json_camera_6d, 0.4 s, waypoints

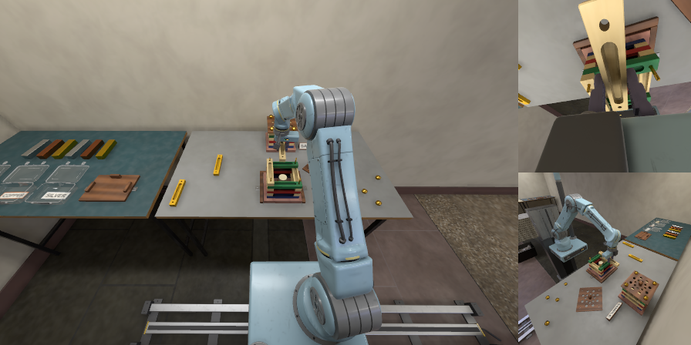R 95 -115 813, -1 66 75, 100 4 -3, 27. Base. Camera 713, 0 -66 -75
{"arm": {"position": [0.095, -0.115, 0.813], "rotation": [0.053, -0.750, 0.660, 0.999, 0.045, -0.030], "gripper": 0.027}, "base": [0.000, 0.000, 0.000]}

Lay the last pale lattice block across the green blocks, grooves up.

{"arm": {"position": [0.158, -0.046, 0.751], "rotation": [0.015, -0.749, 0.662, 1.000, 0.017, -0.003], "gripper": 0.017}, "base": [0.000, 0.000, 0.000]}
